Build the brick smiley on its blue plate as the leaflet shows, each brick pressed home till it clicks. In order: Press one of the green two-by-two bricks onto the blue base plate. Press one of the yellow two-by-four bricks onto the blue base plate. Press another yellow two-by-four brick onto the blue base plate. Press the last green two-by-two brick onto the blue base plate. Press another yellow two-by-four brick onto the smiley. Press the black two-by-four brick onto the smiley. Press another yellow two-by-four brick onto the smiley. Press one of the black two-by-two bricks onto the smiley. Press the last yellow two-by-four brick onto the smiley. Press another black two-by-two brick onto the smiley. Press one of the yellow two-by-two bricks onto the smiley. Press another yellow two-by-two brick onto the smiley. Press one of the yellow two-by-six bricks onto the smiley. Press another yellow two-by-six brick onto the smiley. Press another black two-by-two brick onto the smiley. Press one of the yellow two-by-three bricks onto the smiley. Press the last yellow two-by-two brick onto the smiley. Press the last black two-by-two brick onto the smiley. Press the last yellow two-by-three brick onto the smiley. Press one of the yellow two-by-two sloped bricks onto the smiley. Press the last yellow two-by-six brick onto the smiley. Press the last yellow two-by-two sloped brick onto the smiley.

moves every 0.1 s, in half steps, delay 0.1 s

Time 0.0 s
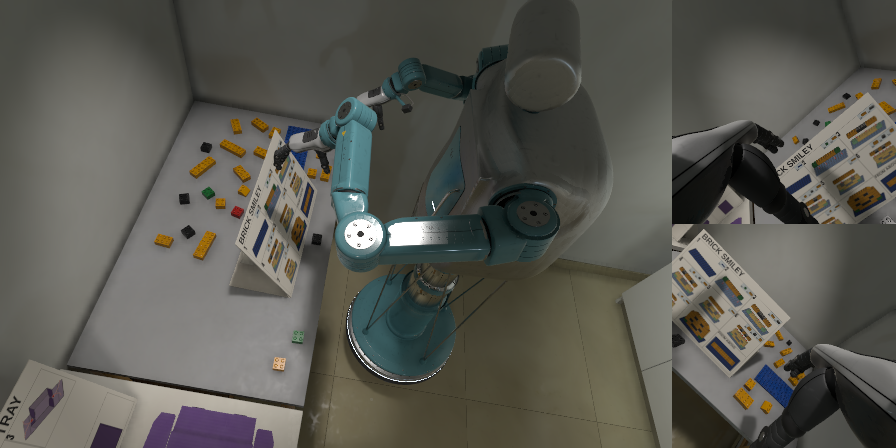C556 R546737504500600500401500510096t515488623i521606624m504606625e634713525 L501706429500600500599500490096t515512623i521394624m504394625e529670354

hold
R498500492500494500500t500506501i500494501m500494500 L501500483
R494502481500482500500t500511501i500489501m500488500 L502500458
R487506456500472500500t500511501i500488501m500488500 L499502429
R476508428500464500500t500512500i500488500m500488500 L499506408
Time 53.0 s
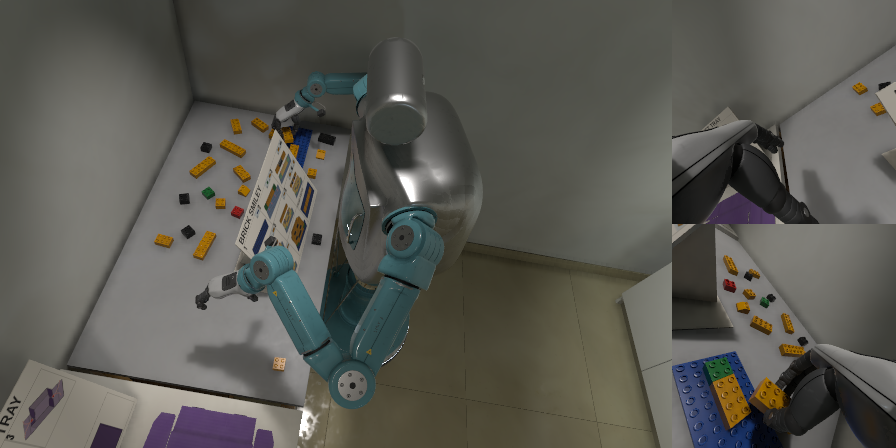C556 R485789540500600499402500478027t515522625i521563626m504564625e577727543 L461747356501600500599499513096t515512623i521394624m504394625e530723305

R531502520500536500500
R529506518500534500500
R523512513500530498500
R513518509500524498500
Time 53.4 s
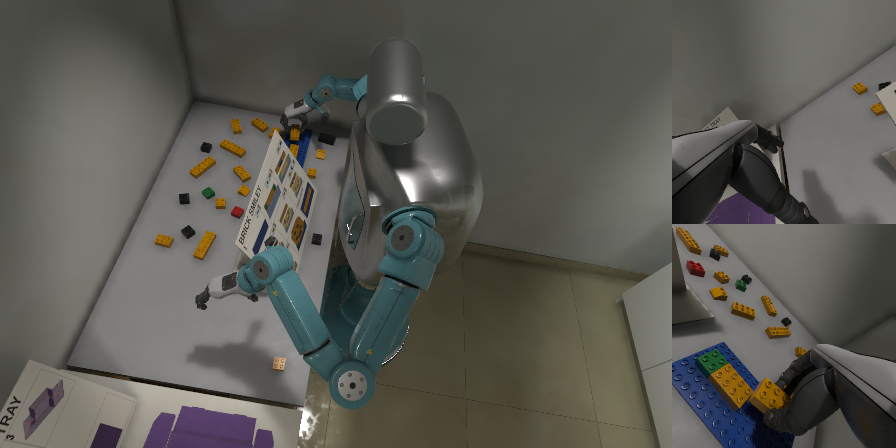C556 R491790544500600499400500505027t515522625i521563626m504564625e586731535 L461747356501600500599499513096t515512623i521394624m504394625e530723305

R504516504500516500500
hold
hold
hold
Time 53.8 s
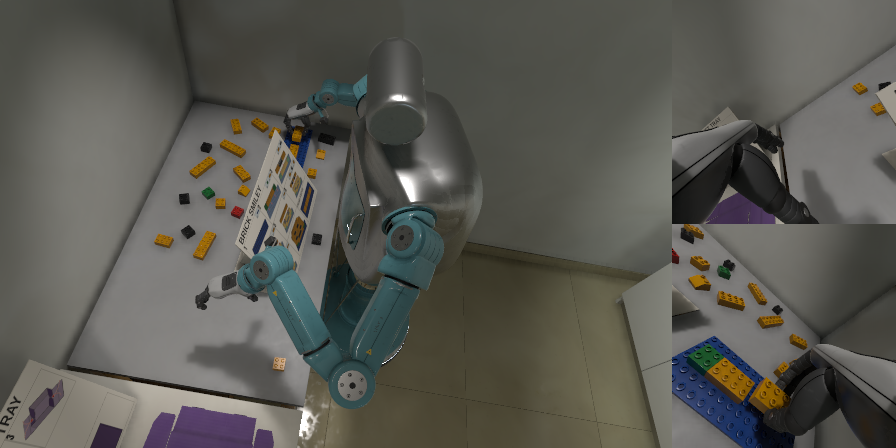C556 R493793545500600499402501518027t515522625i521563626m504564625e587735530 L461747356501600500599499513096t515512623i521394624m504394625e530723305

R498520500
R496536500
R496532498
R500520496
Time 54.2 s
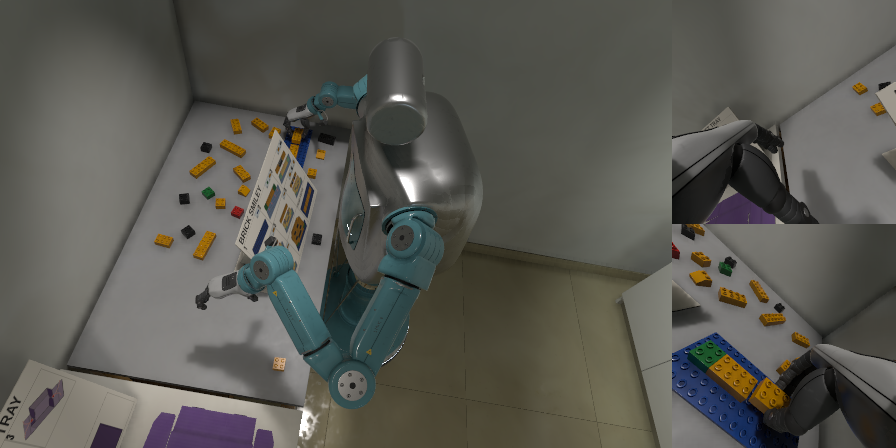C556 R493796545500600499402501517027t515522625i521563626m504564625e586736530 L461747356501600500599499513096t515512623i521394624m504394625e530723305

R500512496
hold
hold
R500502500
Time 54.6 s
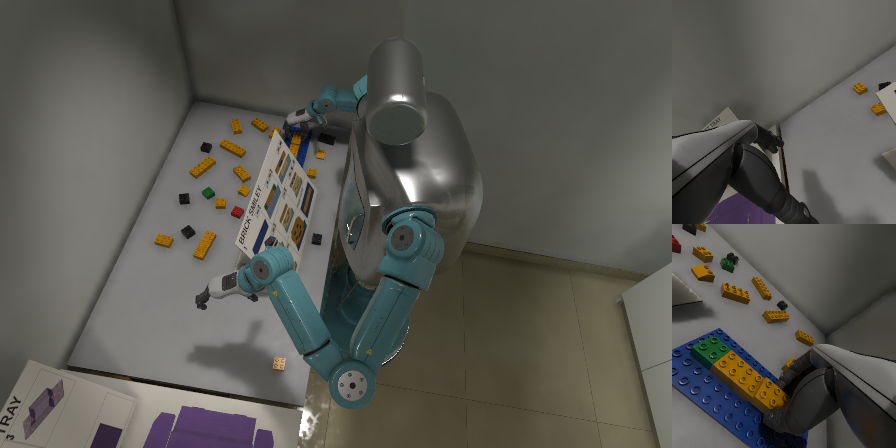C556 R492799545500600499402501517027t515522625i521563626m504564625e585738529 L461747356501600500599499513096t515512623i521394624m504394625e530723305

hold
R500500500
hold
R500502500
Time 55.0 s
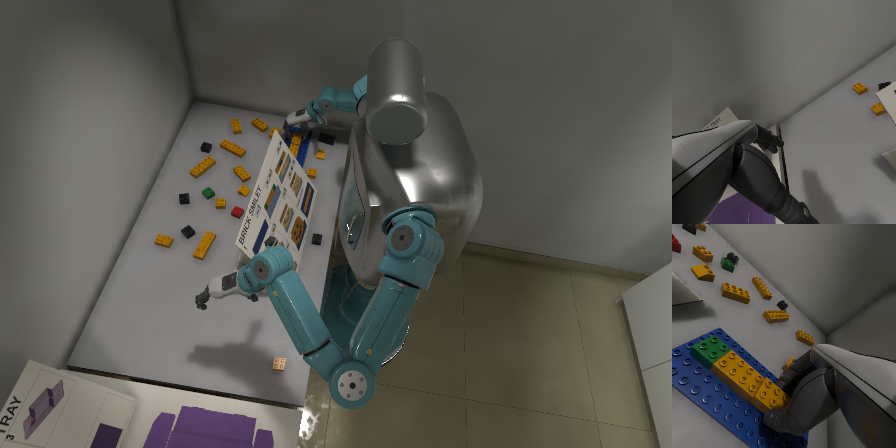C556 R492800545500600499402501517027t515522625i521563626m504564625e585738529 L461747356501600500599499513096t515512623i521394624m504394625e530723305

R500506500
R500508500m500496498
R500508500
hold
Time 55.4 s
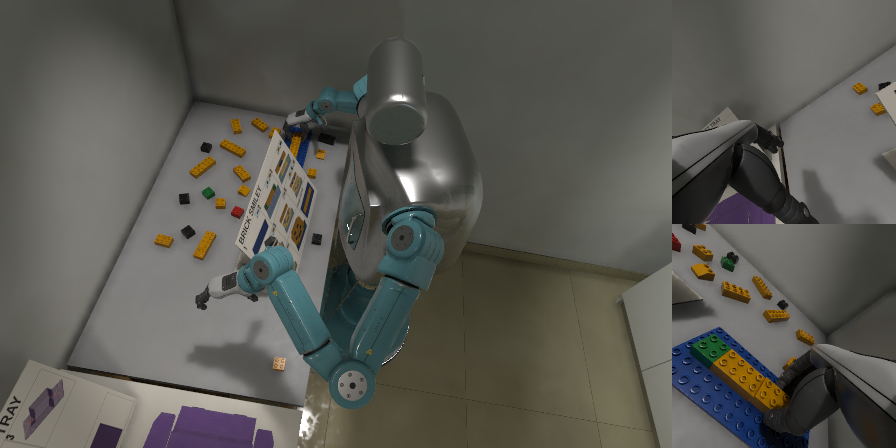C556 R492800545500600499402500517027t515522625i521563626m504564625e585738529 L461747356501600500599499513096t515512623i521394624m504394625e530723305

R502508500
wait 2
R504518500t503528491i499482493m501493498
R506528500t504536487i499477491m501490497
R506528500
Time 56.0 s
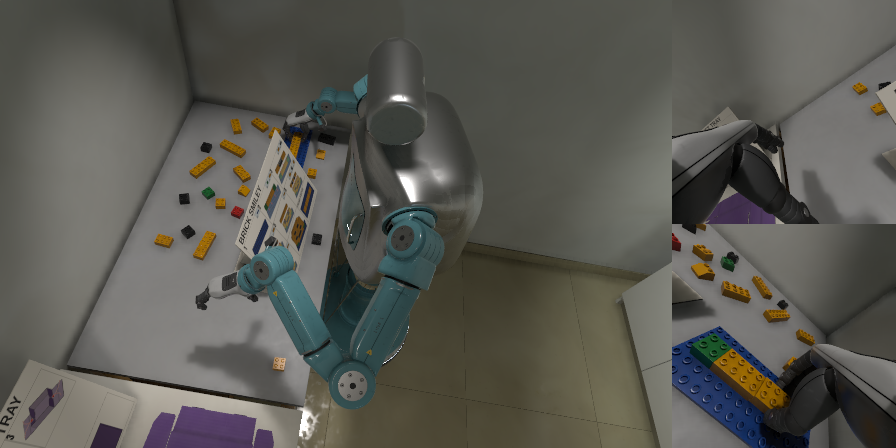C556 R492801545500600499402500517026t515522625i521563626m504564625e585738528 L461747355501600500599499513096t515512623i521394624m504394625e530723305

Ri499477490m500489496
hold
hold
R502510500t502519495i500488496m501494498
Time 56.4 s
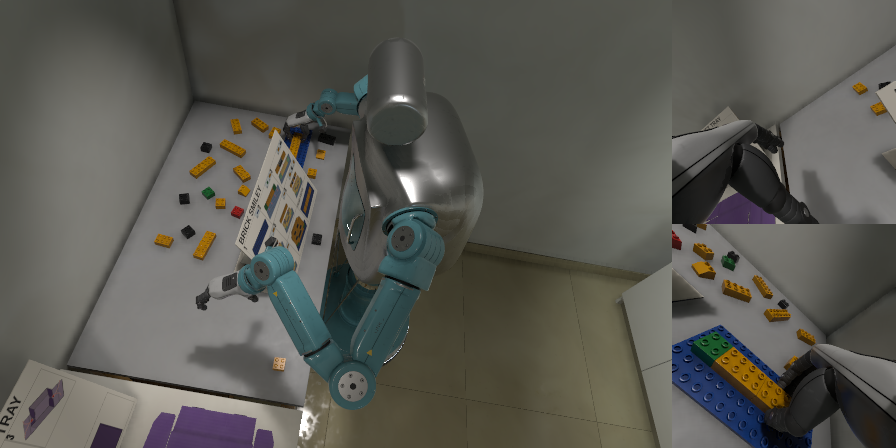C556 R492802545499600499401499517025t514523624i519562625m504563625e585738528 L461747355501600500599499513096t515512623i521394624m504394625e530723305

R500500502t501500500i501500500m501500500
R500498502498500498500t501499500i501501500m500501500
R500494500t500499500i501502500m500502500
R498478498502498502500t500499500i500502500m500502500
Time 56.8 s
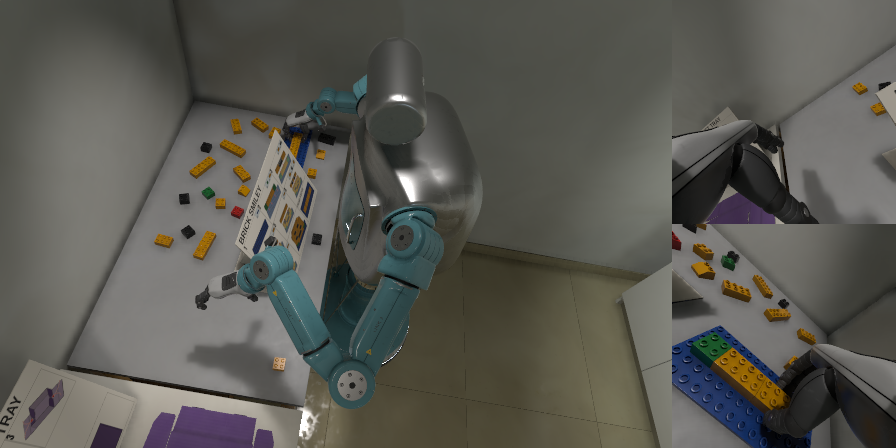C556 R492801545501600498401501517030t515520625i520564626m504565625e585738529 L461747356501600500599499513096t515512623i521394624m504394625e530723305

R494462494502496504500t500498500i500502500m500503500
R475464483502492502500t500494500i500511500m500509500
R454476471500484500500t500490500i500515500m500514500
R433488456500478500500t500494500
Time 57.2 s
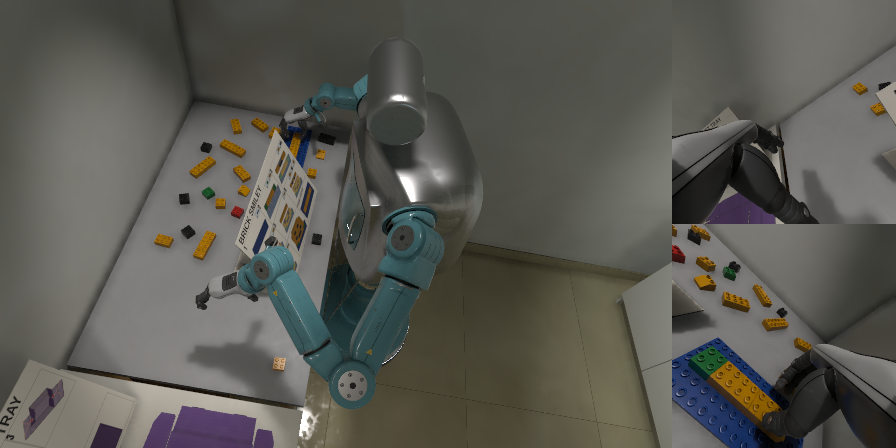C556 R489795542499600500401499513040t515517625i521571626m504571625e585737530 L461747356500600500599500513096t515512623i521394624m504394625e530723305

R422494445500476500500t500498500
R418496437500474500500
R418500435500470500500
R418502433500468500500
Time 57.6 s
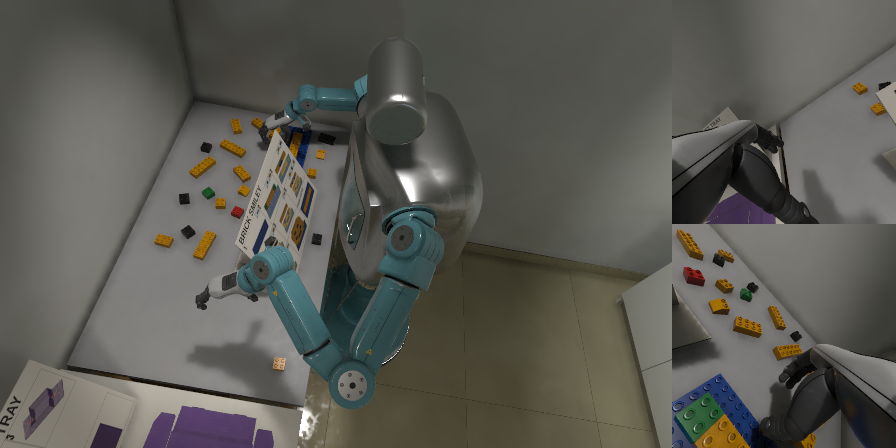C556 R473794530500600500400500494053t515513625i521581626m504580625e571740536 L461747356501600500599499513096t515512623i521394624m504394625e530723305

R420504431500466500500i501500500
R422502429500466500500e406514504
R423502427498464500500e407516494
R427502424498464500500
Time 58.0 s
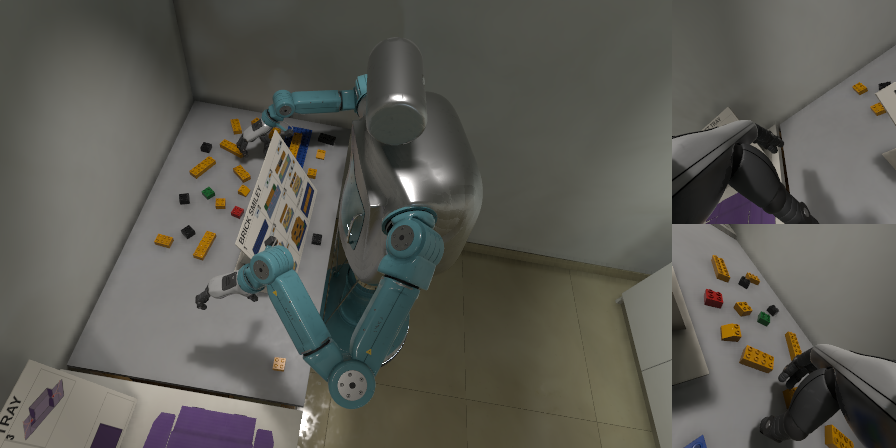C556 R456794516500600500405500470053t515513625i521580626m504580625e551743540 L461747356501600500599499513096t515512623i521394624m504394625e530723305

R427500424500464502500
R429496422500466502500
R431492420498468500500
R433490418498472500500
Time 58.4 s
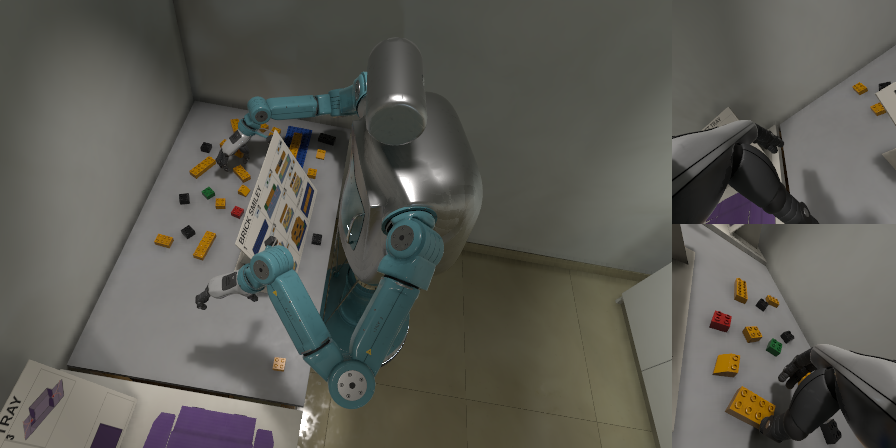C556 R441794499500600500416500446053t515513625i521580626m504580625e530745535 L461747356501600500599499513096t515512623i521394624m504394625e530723305

R435488418500474502500
R439486422500478502500
R444486429500484500500
R455494447500488500500
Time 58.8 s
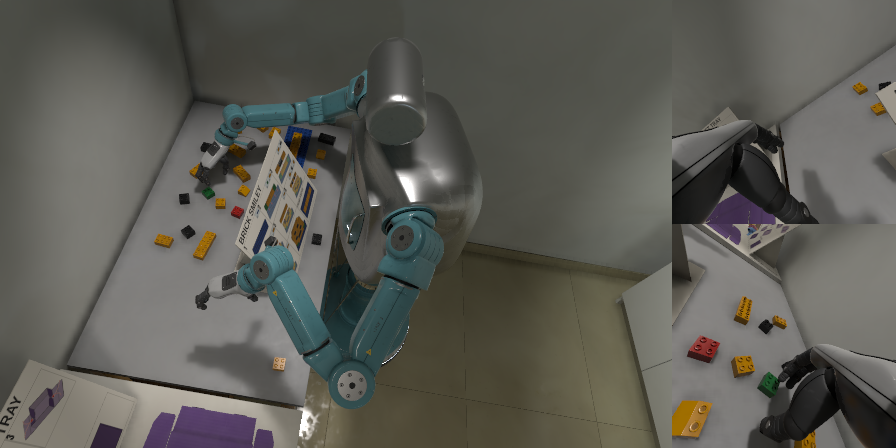C556 R427792483500600500426500432053t515513625i521580626m504580625e512746524 L461747356501600500599499513096t515512623i521394624m504394625e530723305

R468504462500490502500
R485506481
hold
R500500500
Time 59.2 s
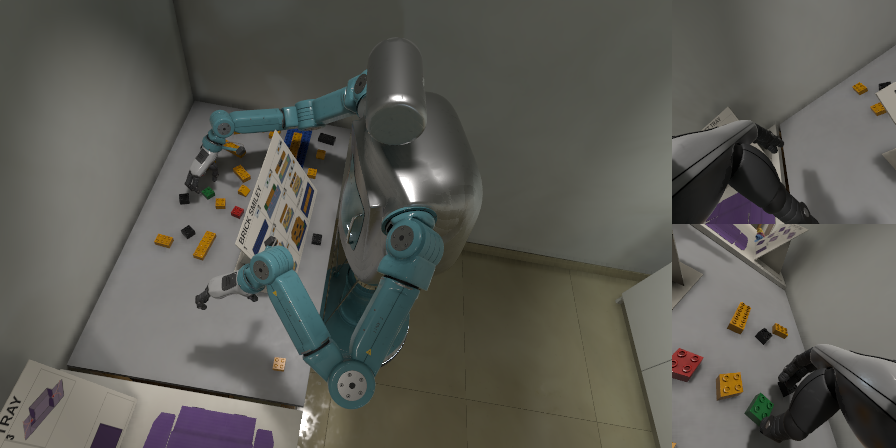C556 R421792476500600500430500428053t515513625i521580626m504580625e504745517 L461747356501600500599499513096t515512623i521394624m504394625e530723305

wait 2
R502526502t500505500i500495500m500495500
R502548502
R502552502t500505500i500495500m500495500
R500538502t500505500i500494500m500495500
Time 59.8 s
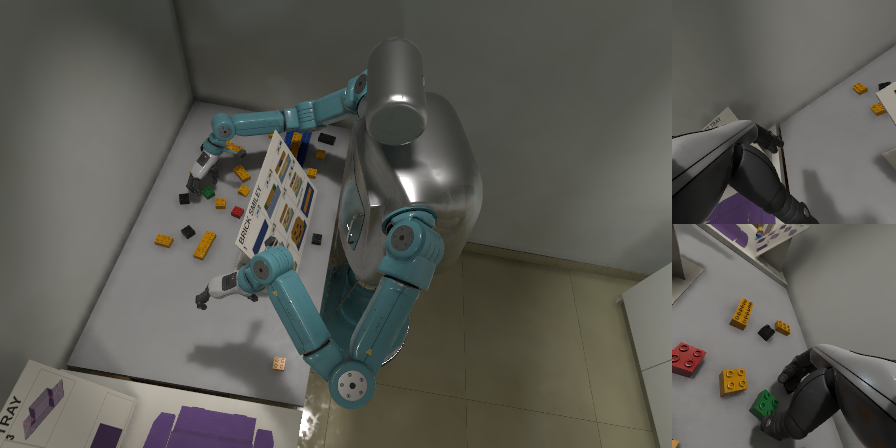C556 R422797476500600500430500428046t515516625i521577626m504577625e505746516 L461747356501600500599499513096t515512623i521394624m504394625e530723305

R500522500t500504500i500494500m500495500
R500512500t500505500i500494500m500495500
R500504500t500505500i500494500m500495500
Rt500505500i500494500m500495500
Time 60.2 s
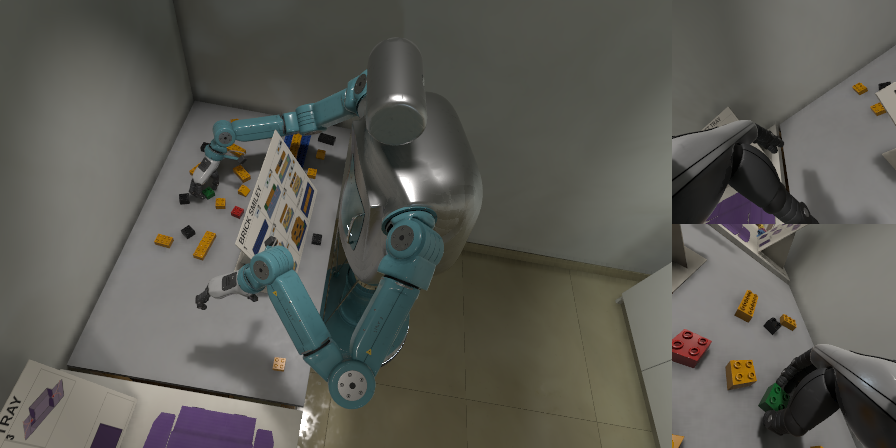C556 R422803476500600500430500428035t515521625i521570626m504571625e505747514 L461747356501600500599499513096t515512623i521394624m504394625e530723305

Rt500505500i500494500m500495500
Rt500500499i500499499m500495500
Rt501506499i499496499m500499500
Rt501513497i499493498m500499499
